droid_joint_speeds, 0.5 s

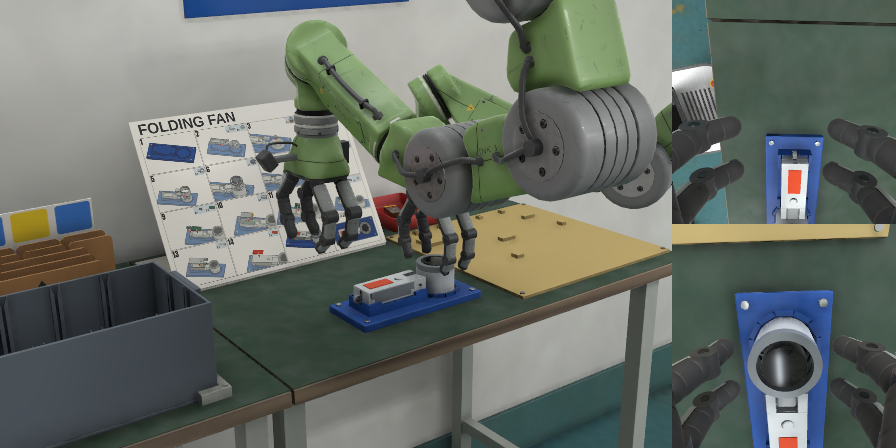R joints -13 -17 50 78 123 144 -31, 443 -111 849, 0 0 -100, -98 21 0, 73, tips 19 -44 147, 18 44 147, -18 45 147, -18 -44 147. L joints -13 -20 78 56 115 151 -63, 471 117 930, 1 3 -100, 98 -21 0, 60, tips 19 38 138, 18 -38 139, -18 -38 139, -18 38 138. Torso joints 721. Base. Camera -369 913 1327, 68 -67 -31, -71 -70 -3

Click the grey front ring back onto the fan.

[0.34, -0.47, 0.71, -0.07, -0.35, 0.42, -0.69, 0.36, 0.000, 0.000, 0.000, 0.000, 0.000, 0.000, 0.000, 0.000, 0.000, 0.000, 0.000, 0.000, 0.00, 0.00, 0.00, 0.00, 0.00, 0.00, 0.00, 0.53, 0.000, 0.000, 0.000, 0.000, 0.000, 0.000, 0.000, 0.000, 0.000, 0.000, 0.000, 0.000, 0.000, 0.000, 0.000, 0.000]
